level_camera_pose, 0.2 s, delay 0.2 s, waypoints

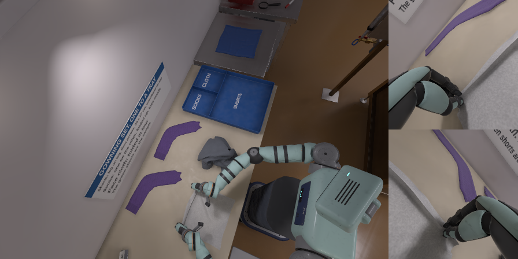R -97 1200 108, 0 100 0, -93 0 37, 0, tips 12 34 105, 18 42 105, 3 41 105. L -181 1199 -103, 0 100 0, 93 0 -37, 0, tips 15 -36 103, 18 -47 105, 5 -42 103. Base. Camera 1213, -9 92 39, 100 10 0
R476800277500600500407500537000t500500500i500500500m500500500 L455800224500600500593500463000t500500500i500500500m500500500 B500500500

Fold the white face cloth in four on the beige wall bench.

R478791276500600500407500537000t508542471i496472482m501486491 L459791223500600500593500463000t504465476i497527484m499508495
